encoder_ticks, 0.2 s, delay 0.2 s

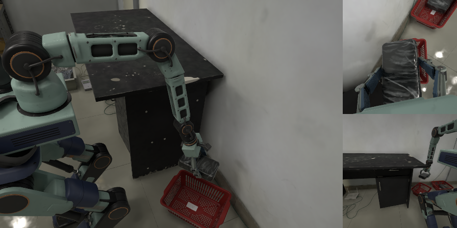R joints 4 86 -8 83 0 -11 43, 585 -125 399, 36 -15 -92, -69 -70 -15, 115. Torso joints 226. Camera 95 -671 1283, 38 68 -63, 89 -46 5
2095,3028,1962,2994,2043,1924,2542,115,226

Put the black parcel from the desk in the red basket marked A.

2091,3021,1957,3003,2023,1923,2567,106,205
